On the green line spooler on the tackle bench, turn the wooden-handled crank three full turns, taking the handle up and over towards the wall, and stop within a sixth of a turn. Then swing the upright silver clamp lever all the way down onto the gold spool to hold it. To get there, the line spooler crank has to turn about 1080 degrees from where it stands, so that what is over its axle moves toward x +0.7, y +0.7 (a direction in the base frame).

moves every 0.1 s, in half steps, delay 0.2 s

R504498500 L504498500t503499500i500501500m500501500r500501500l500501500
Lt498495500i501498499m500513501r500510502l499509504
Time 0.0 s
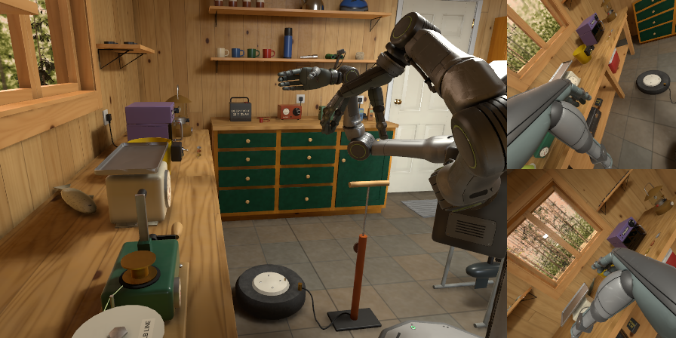C517 R544510592435511425425500566114t518487647i525624648m505625649r485625645l467623622e628585625 L567540464500600500579500439114t518513647i525376648m505376649r485375645l467377622e590524371

Lt496485502i501511503r498513502l497511505
Lt497480502i501513503m500513501r495513502l497511505
Lt500479501m500513500r495513501l497511504
Lt502482500i500507501m500513499r498513501l498512503
Lt502486499i499507501m500512499r500513500l498512503
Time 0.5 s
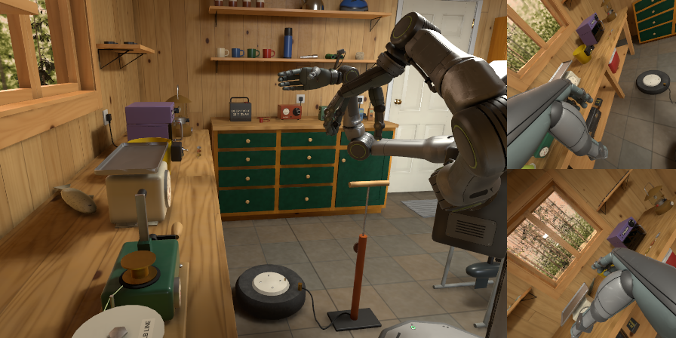C517 R544510592435511425425500566114t518487647i525624648m505625649r485625645l467623622e628585625 L567540464500600500579500439084t516492649i526389651m505392650r481391647l463391629e590524371

Lt501492499m500511499r501512500l499512502
Li500505500m500509500r501512499l499512502
Li500502500r502512498l500512501
Li500502500r502512498l501511500
Li500503500r502512497l503511500
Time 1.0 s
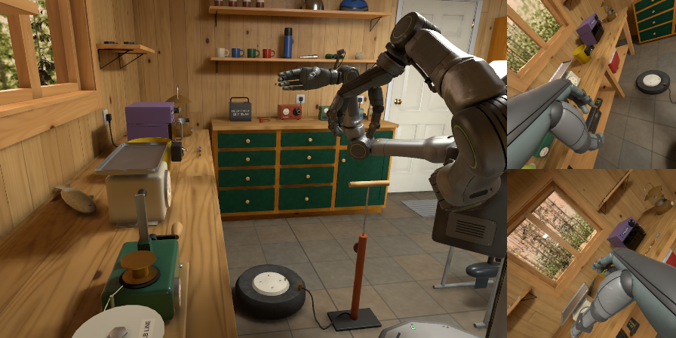C517 R544510592435511425425500566114t518487647i525624648m505625649r485625645l467623622e628585625 L567540464500600500579500439058t518479648i526397652m505409649r482411646l461411632e590524371

Lr502512497l504510499
Lr501511496l504510499
Li500502499r501511496l504510498
Lr501511495l504510498
Li500502499r502511495l504509497
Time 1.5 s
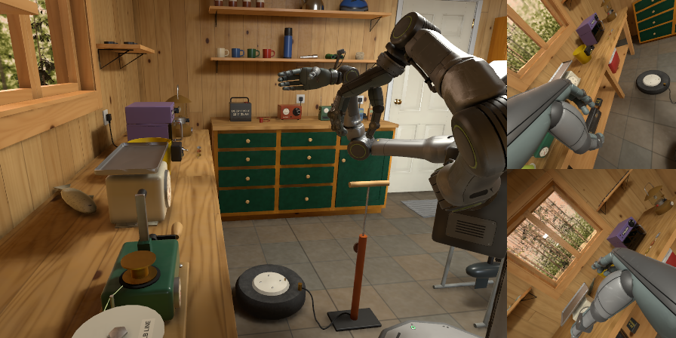C517 R544510592435511425425500566114t518487647i525624648m505625649r485625645l467623622e628585625 L567540464500600500579500439056t518479648i526400652m505410649r484430641l466427631e590524371

L504498500i500504499r502510495l504509497
L506496500i500505499r502510494l504509496
Li500505499r501510494l504509496
Li500505499r501509493l504509496
Lr501508494l503508495
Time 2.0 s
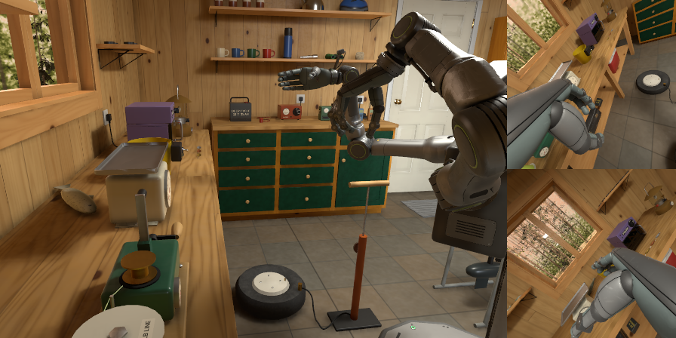C517 R544510592435511425425500566114t518487647i525624648m505625649r485625645l467623622e628585625 L567540464500600500579500439053t518479648i525406650m505410649r487446632l472442626e591524371

Ll503508495
Ll504507495
R504496500 Ll503506495
R504488500e500492498 L504488500l503504496e500490502
R504472500e500476498 L504474500l503502497e500474502
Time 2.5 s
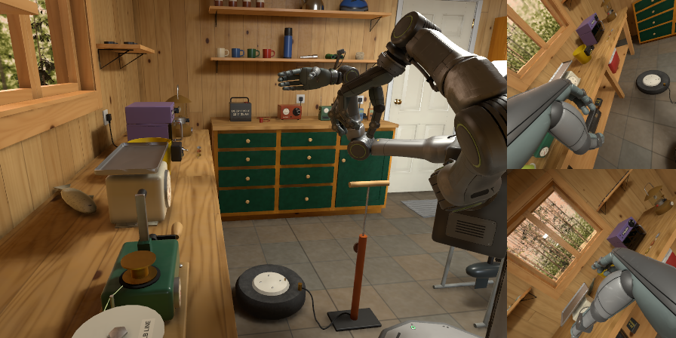C517 R544510592435511425425500566114t518487647i525624648m505625649r485625645l467623622e628585625 L567540464500600500579500439051t518479648i525409649m505410649r488454626l476455619e591524371

R504454502e498458498 L504454500l502502497e512450500
R504438502e498442500 L504438502l502501497e528430499
R504436502e498440500 L504434502e526428499
R504438500e498442498 L504438502l501501497e516434502
R504444500e498448498 L504444500l500502497e500446502
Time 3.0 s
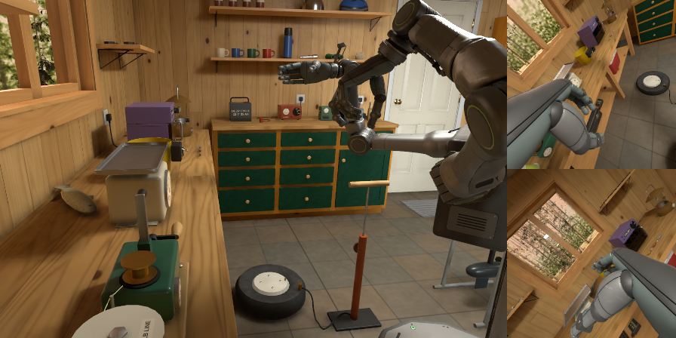C517 R544501592435511425425500566114t518487647i525624648m505625649r485625645l467623622e628576625 L567531464500600500579500439051t518479648i525409649m505410649r488454626l479458613e596513371

R502446500e498450498 L502446500l500502497e496448502
R504446500e500450498 L502446500l500501497e496448502
R504446500e500452498 L504448500l501501497e492450502
R506450500e500456498 L506452500l501501497e484456502
R504462502e500466496 L504462500l501501497e458474503
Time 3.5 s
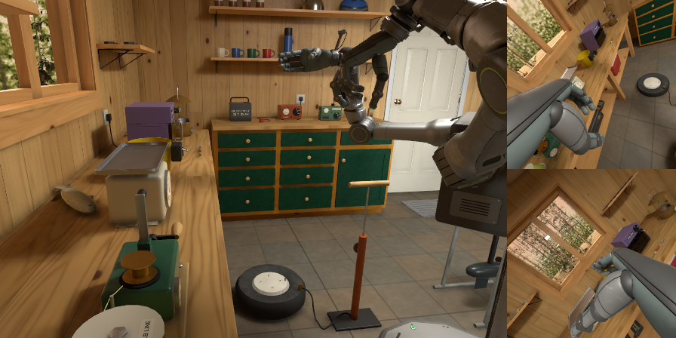C517 R544490592435511425425500566114t518487647i525624648m505625649r485625645l467623622e628565625 L567520464500600500579500439051t518479648i525409649m505410649r488454626l479460608e596502371

Ll500501497e462488503
R502492500 Ll500501497
Ll500501497
Ll500500497
Ll500500497
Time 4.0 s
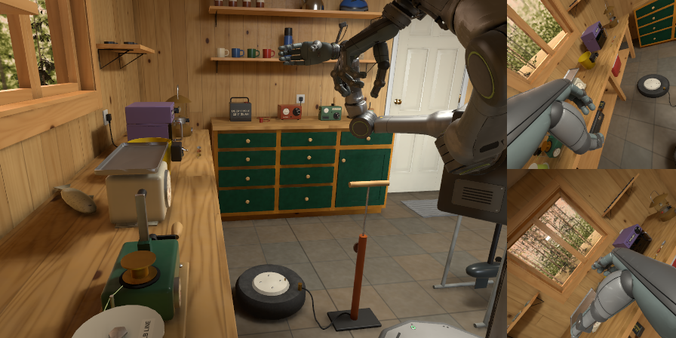C517 R544485592435511425425500566114t518487647i525624648m505625649r485625645l467623622e628560625 L567515464500600500579500439052t518479648i525409649m505410649r488454626l480462604e591499371

L506496500l500500497
Ll500501497
L503502526510504500500l500501497
L500508566524510495500l500500497
L499516602538516493500l500500497
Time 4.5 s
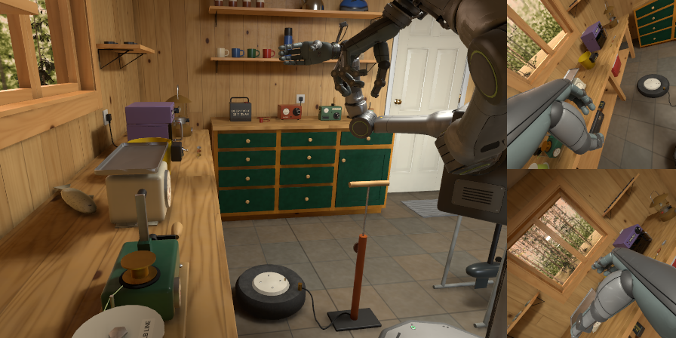C517 R544485592435511425425500566114t518487647i525624648m505625649r485625645l467623622e628560625 L567515465500600501579500439052t518479648i525410649m505410649r488454626l480463599e591499371

L497518620544518491500l500500497
R504498502 L497520624548518493500l500500497
L497518620550518493500l500500497
L499518612550518493500l500500497
L497518602548518493500l500500497
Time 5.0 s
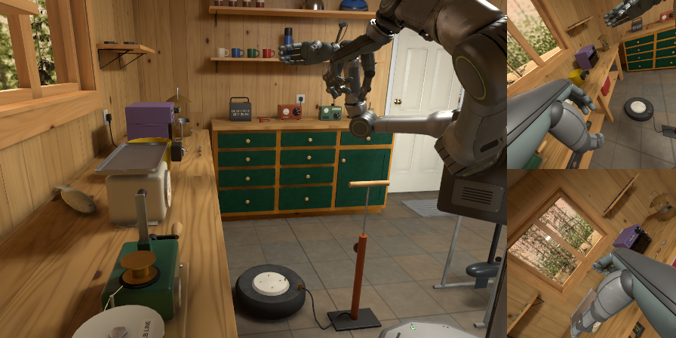C517 R544485592435511425425500566114t518487647i525624648m505625649r485625645l467623622e628560625 L566519489507596529572515432052t518479648i525410649m505410649r488454626l479463594e586500374

L496518590546516493500l500500497
L498518578542516493500l500500497e466520513
L500516568542514495500l500499497e480506511
L499514556538512495500l500499497e480512509
L499512544536510495500l500499497e474522507
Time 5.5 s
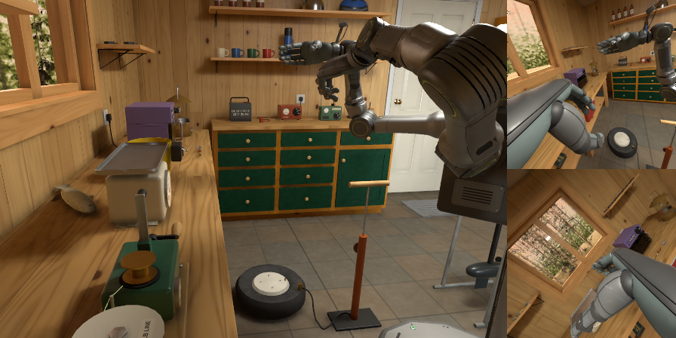C517 R544485592435511425425500566114t518487647i525624648m505625649r485625645l467623622e628560625 L565523509517582555564533431052t518479648i525410649m505410649r488454626l479462589e578504376

L499510536534510495500e486504506
L497512528532512495500e486510506
L501512522532514495500e468544503
L502512516532514495500
L500510508530514495500
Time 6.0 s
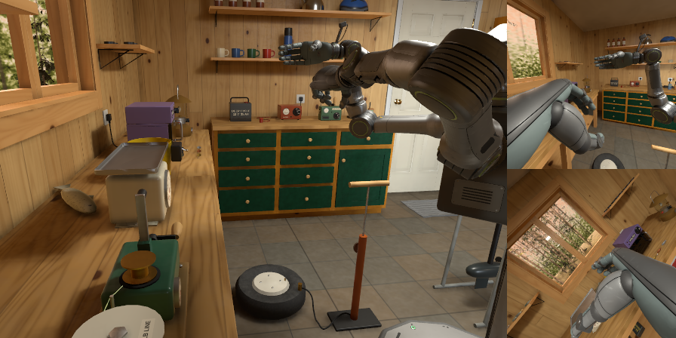C517 R544485592435511425425500566114t518487647i525624648m505625649r485625645l467623622e628560625 L565525517526566571560547435052t518479648i525410649m505410649r488454626l479461586e574507377

L498506502524512495500
L502504498520512495500
L506502496518512498500
L506504492518514496500e504504498
L502506484522518495500e508488496
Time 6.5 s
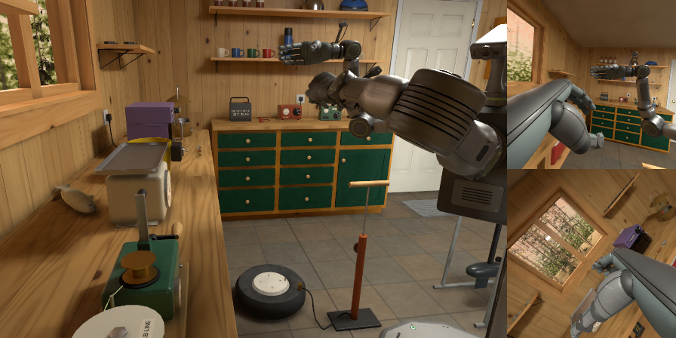C517 R544485592435511425425500566114t518487647i525624648m505625649r485625645l467623622e628560625 L564526519535551579556556439052t518479648i525410649m505410649r488454626l479461586e568518377

L497506476524520493500
L495506466526524493500
L493504456528526493500e500518494
L491502444532528493500e490564488
L488502434534532491500
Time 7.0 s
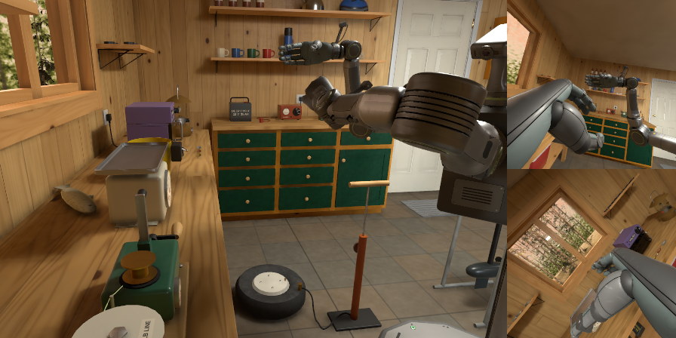C517 R544485592435511425425500566114t518487647i525624648m505625649r485625645l467623622e628560625 L563526515548535580550565442052t518479648i525410649m505410649r488454626l479461586e569519376

L486502426536534491500
L484504422536534491500
L482504422536534491500
L478504427536534491500
L474504431536534491500
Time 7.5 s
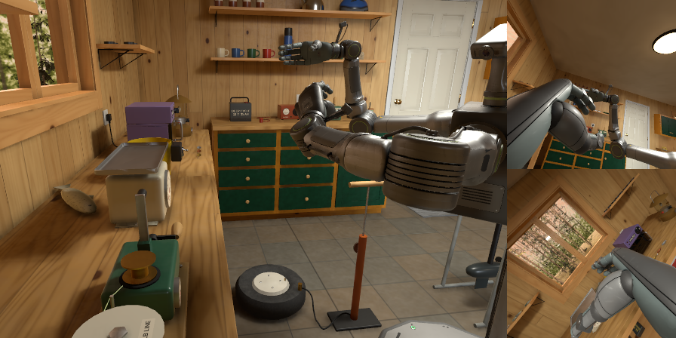C517 R544485592435511425425500566114t518487647i525624648m505625649r485625645l467623622e628560625 L560526500568511573541576450052t518479648i525410649m505410649r488454626l479461586e565544373

L470504437538536491500
L467506443538536491500
L463506449538536489500
L461508453536536491500
L459510459536536491500
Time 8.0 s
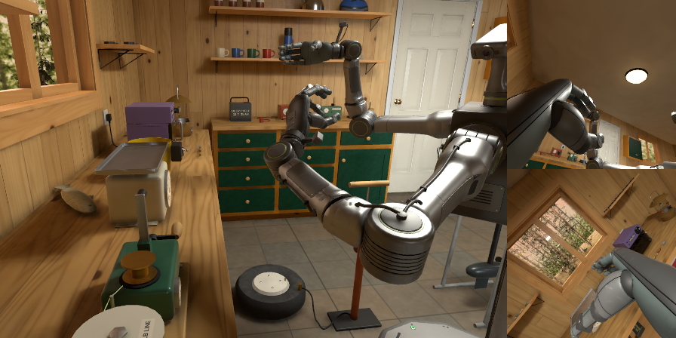C517 R544485592435511425425500566114t518487647i525624648m505625649r485625645l467623622e628560625 L553527486584489553536585462052t518479648i525410649m505410649r488454626l479461586e560578382

L457512463538536493500
L453514469538536493500
L451516475538536493500
L449518479536536493500
L450520481536536493500
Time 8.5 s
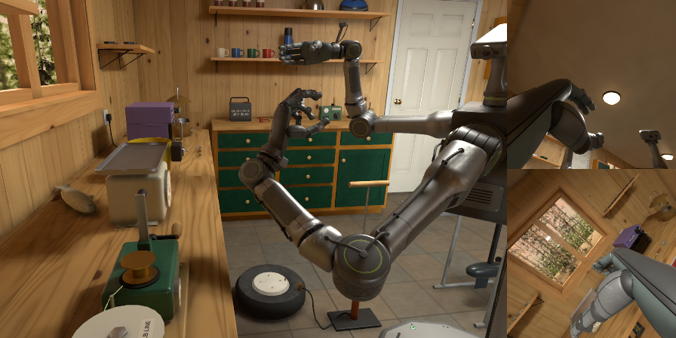C517 R544485592435511425425500566114t518487647i525624648m505625649r485625645l467623622e628560625 L544529477593473525533592477052t518479648i525410649m505410649r488454626l479461586e554600404

L450520483536536493500
L450520483536536493500
L450520485536536495500
L448520485536536495500
L448520487538536495500
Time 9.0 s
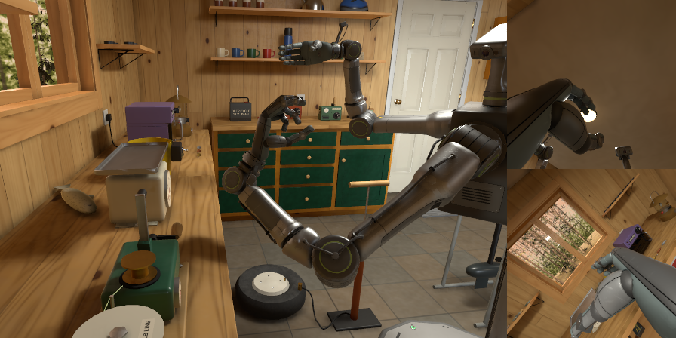C517 R544485592435511425425500566114t518487647i525624648m505625649r485625645l467623622e628560625 L532534472594466493533594492052t518479648i525410649m505410649r488454626l479461586e549610428

L448520487538538493500
L450520489538538493500
L450520489536538493500
L450520487536536495500
L448520487536536495500
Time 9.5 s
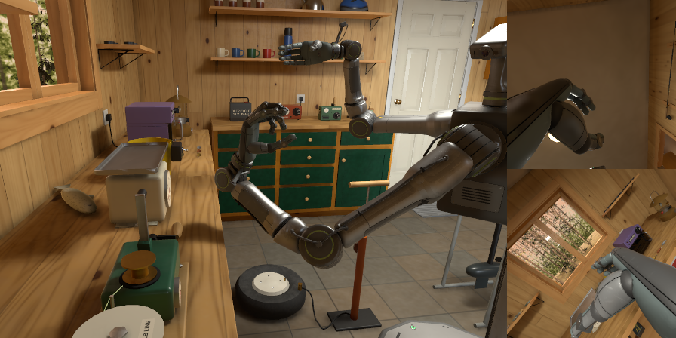C517 R544485592435511425425500566114t518487647i525624648m505625649r485625645l467623622e628560625 L520539467586468460538592508052t518479648i525410649m505410649r488454626l479461586e546611448

L448520487536536495500
L448520489536536493500
L450520487538538493500
L450520487538538493500
L452522487538538495500
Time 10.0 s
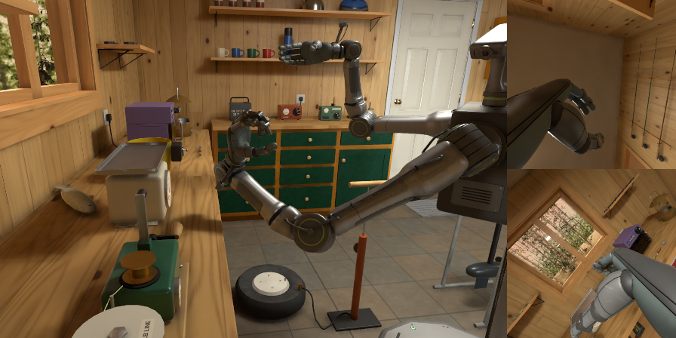C517 R544485592435511425425500566114t518487647i525624648m505625649r485625645l467623622e628560625 L507544464571479433546587521052t518479648i525410649m505410649r488454626l479461586e545609462

L452524489536536495500
L454528489536536495500
L456530489536536495500
L456532487536538495500
L458532487536538495500
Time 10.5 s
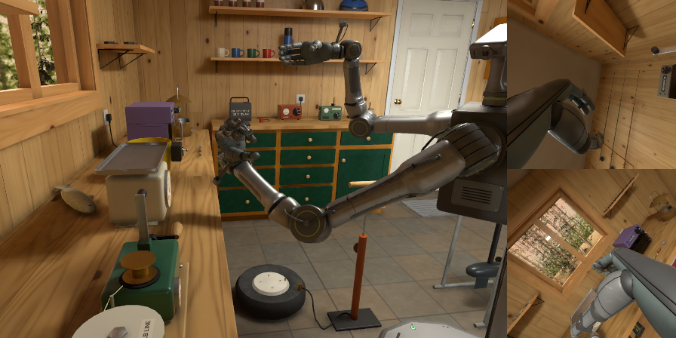C517 R544485592435511425425500566114t518487647i525624648m505625649r485625645l467623622e628560625 L496551460550497414556577530052t518479648i525410649m505410649r488454626l479461586e544607469

L458532487538536495500
L458534489538536495500
L458534487538536495500
L458536487536536495500
L460536487536536495500
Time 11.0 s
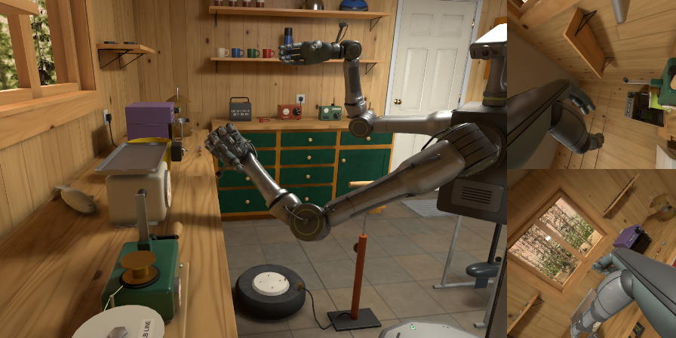C517 R544485592435511425425500566114t518487647i525624648m505625649r485625645l467623622e628560625 L485560457527520406567566533052t518479648i525410649m505410649r488454626l479461586e544606469

L460536487536536495500
L460534487536538495500
L460534485536538495500
L462534485538536495500
L462536485538536495500
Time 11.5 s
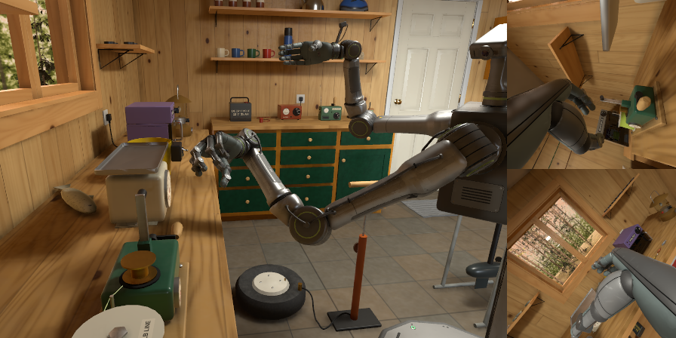C517 R544485592435511425425500566114t518487647i525624648m505625649r485625645l467623622e628560625 L475568455506541409577556530052t518479648i525410649m505410649r488454626l479461586e543606463

L462536485538536495500
L464536485536536495500
L466534483536536495500
L468534483538536495500
L470532483538536495500
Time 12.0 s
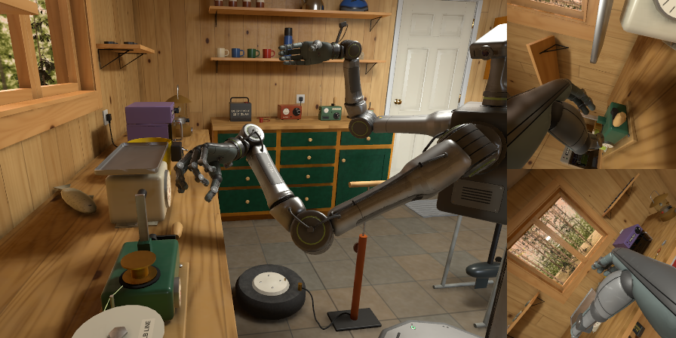C517 R544485592435511425425500566114t518487647i525624648m505625649r485625645l467623622e628560625 L464579452484565426587545521052t518479648i525410649m505410649r488454626l479461586e541602445

L474530485536532495500
L484518490526522495500
L494508494
hold
L502498500502502500500
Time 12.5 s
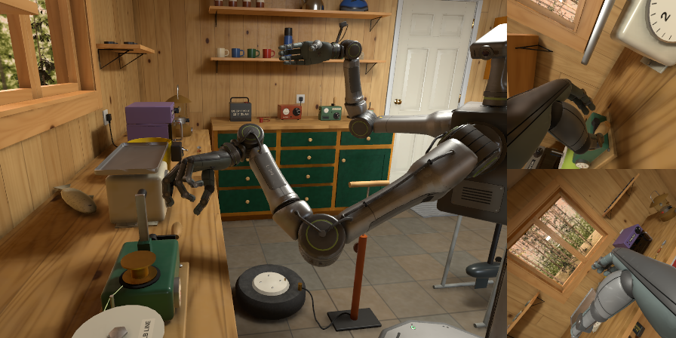C517 R544485592435511425425500566114t518487647i525624648m505625649r485625645l467623622e628560625 L459585450475580446592538512052t518479648i525410649m505410649r488454626l479461586e542596426

hold
hold
hold
hold
hold
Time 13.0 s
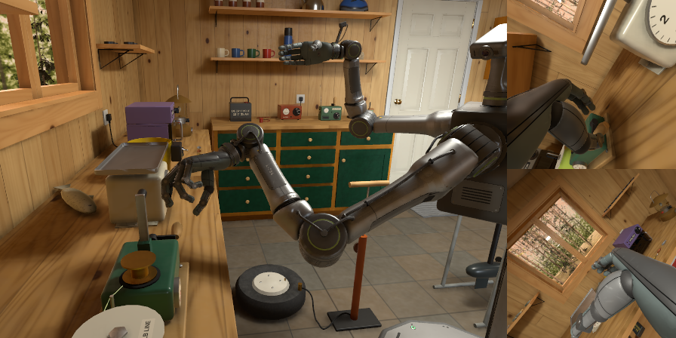C517 R544485592435511425425500566114t518487647i525624648m505625649r485625645l467623622e628560625 L458585450474580447592537512052t518479648i525410649m505410649r488454626l479461586e542596425

L502494502
hold
hold
L504496500
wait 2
L495522476502500490500
L487546454501500480500
L483560442503500476500
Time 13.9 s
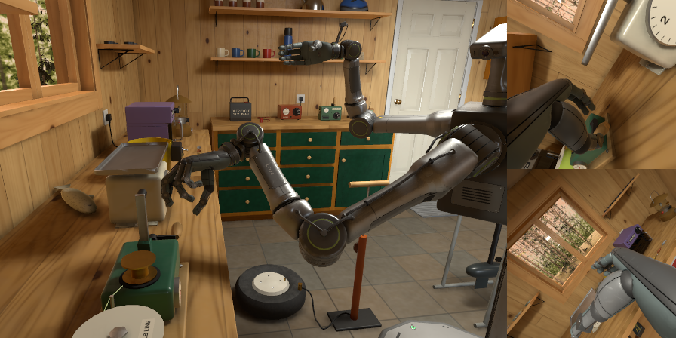C517 R544485592435511425425500566114t518487647i525624648m505625649r485625645l467623622e628560625 L458585450474581447592537512052t518479648i525410649m505410649r488454626l479461586e542596425

L487556448503500480500
L493542464
L497532476
L502518488
L502508494
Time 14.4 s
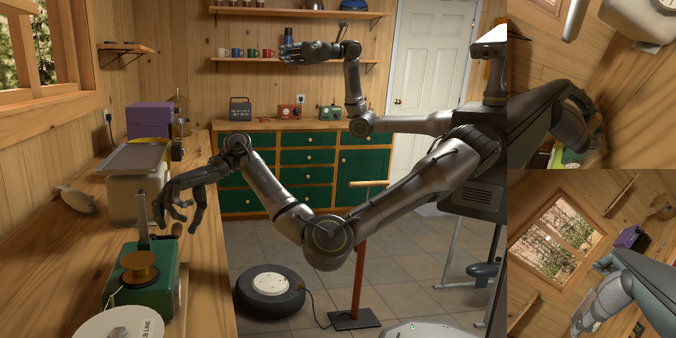C517 R544485592435511425425500566114t518487647i525624648m505625649r485625645l467623622e628560625 L456596441486584448596524512052t518479648i525410649m505410649r488454626l479461586e544594417

hold
hold
hold
Lt500491500i500508500m500507500
Lt500484500i501506501m500507501
Lt500485500i500506501m500507501
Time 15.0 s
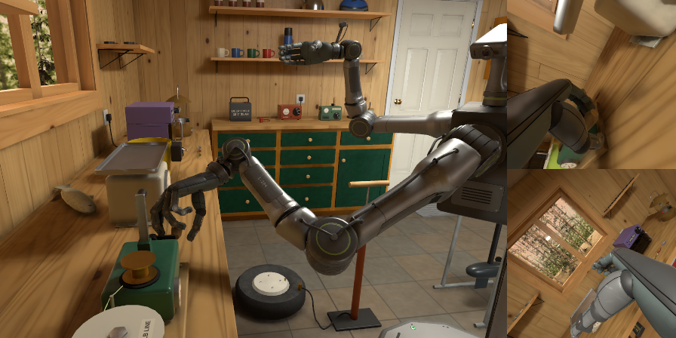C517 R544485592435511425425500566114t518487647i525624648m505625649r485625645l467623622e628560625 L455599440485584448596524512051t518479648i525410649m505410649r488454626l479461586e545595416

Li500506501m500508500
Li500506500m500507499
Li500508500
Li499509499
Li499508499
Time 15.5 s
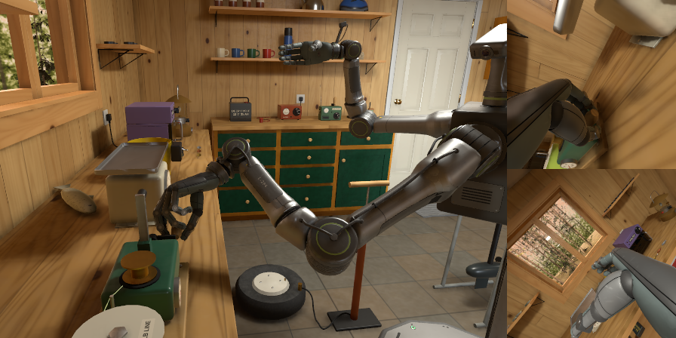C517 R544485592435511425425500566114t518487647i525624648m505625649r485625645l467623622e628560625 L455599440485584448596524512024t518463648i526421651m505422650r488454626l479461586e545595416

hold
hold
L500468500498500506500
L494440498498500512500
L478422497498500516500
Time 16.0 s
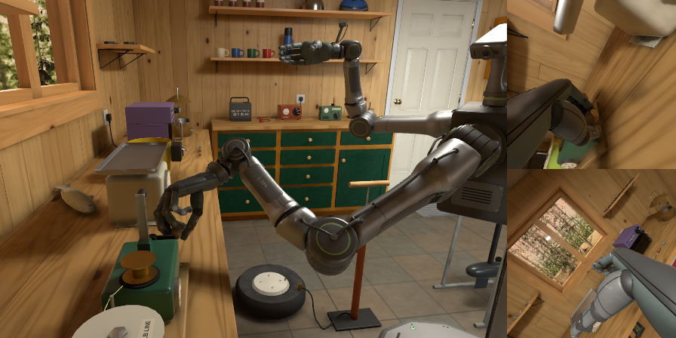C517 R544485592435511425425500566114t518487647i525624648m505625649r485625645l467623622e628560625 L455599440485584448596524512018t518462648i525429650m505423649r488454626l479461586e545595416

L460424493498500514500t499495499i500500499
L440442492498500512500t499489498
L426462490t500483496
L420486490t501481495
L422504490500500500500t502483495i500502501
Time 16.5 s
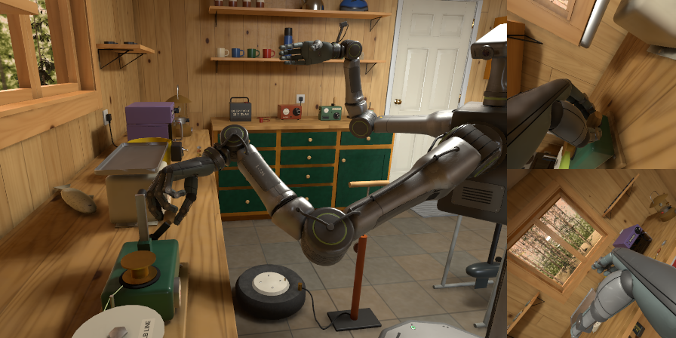C517 R544485592435511425425500566114t518487647i525624648m505625649r485625645l467623622e628560625 L448585438478582447594533512021t517464649i525429649m505423649r488454626l479461586e540588420

L430522492500500496500t503487496i500505500
L440536494500500492500t504491497m500502499
L452554495502502490500t504493498i500508498m500503498
L468566497502502488500t503494498i499507497
L488574498502502486500t498502501i500497500m500499501
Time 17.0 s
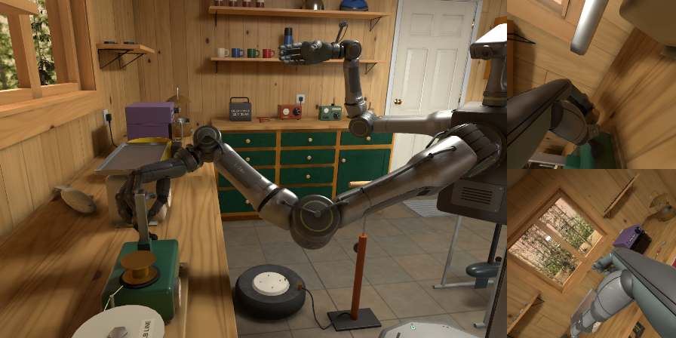C517 R544485592435511425425500566114t518487647i525624648m505625649r485625645l467623622e628560625 L432590436482583447595529513016t519461648i525430650m505423649r488454626l479461586e536585430

L510576502502500484500t495504501i499494500r500499501
L534568505502500484500t493507502m500499501r499497502
L554554507502500486500t497503501r499497503
L570532508t501499500i501500501r500497502
L580516510502500494500t503497499i501504500m500503498r500499501
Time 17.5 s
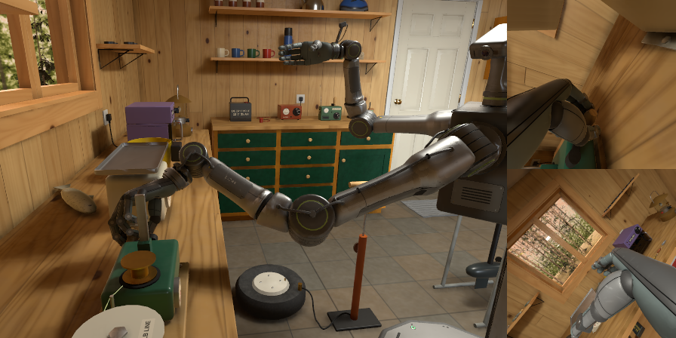C517 R544485592435511425425500566114t518487647i525624648m505625649r485625645l467623622e628560625 L432605437491585448598518513022t515465649i524428649m505422650r487454627l479461586e537589431

L588496510i502506500m500509496r500501499
L590478512500498504500i500509499m499512496r500503498
L582468512500500508500t502500500
L568460508500498510500t502497499i499506498m500504499r500501499
L548444507498500512500t503495499i500506499
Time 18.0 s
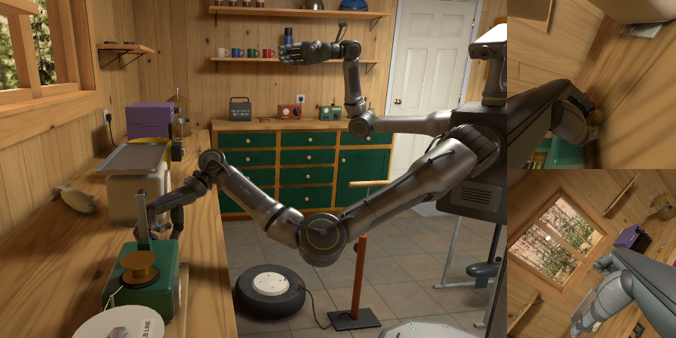C517 R545485592435511425425500566114t518487647i525624648m505625649r485625645l467623622e628560625 L448608439492585449598516512022t517464649i527426651m504425648r488454627l479461586e544596421

L534428503498498514500t502493498
L514418502496498516500i500504499
L494412500498498516500t499495499i500504499
L472416497498500516500t497496499i500505499
L454426495498500514500
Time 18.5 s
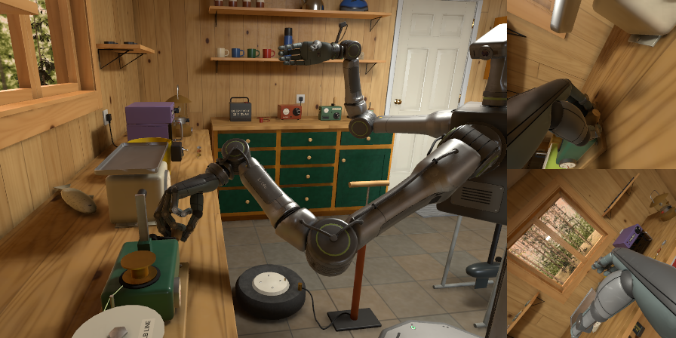C517 R544485592435511425425500566114t518487647i525624648m505625649r485625645l467623622e628560625 L455596439484584448596526512016t520461648i527430650m504425649r488454626l479461586e544593416

L438446492498500510500
L428464490498500508500t501499500
L424488490498500504500t502497500i499505499
L424506492500500500500t503494499
L430530492500502494500t503490498i500504499
